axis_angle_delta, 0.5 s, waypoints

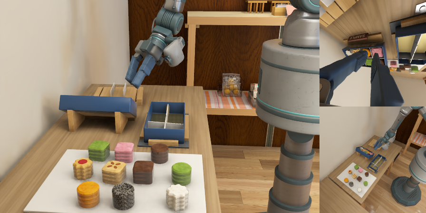R 517 349 111, 21 66 -72, -95 31 1, 15. Base. Camera 39 1263 416, 37 -86 -35, -92 -39 0

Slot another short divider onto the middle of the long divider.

position: 8.1 -8.6 -0.6; rotation: -0.01 -0.01 1.00 34.8
